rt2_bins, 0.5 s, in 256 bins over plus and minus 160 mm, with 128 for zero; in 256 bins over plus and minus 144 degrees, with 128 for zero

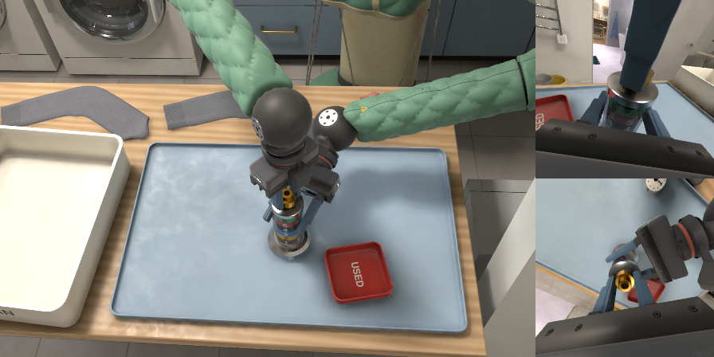R 921 129 166, 0 0 -100, -92 40 0, 30. L 934 129 97, 96 -8 -26, -9 -100 0, 57. Camera 1428 386 1023, -50 -29 -82, -42 90 -6

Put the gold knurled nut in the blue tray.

0 128 127 131 128 128 159 255 128 128 128 128 128 128 146
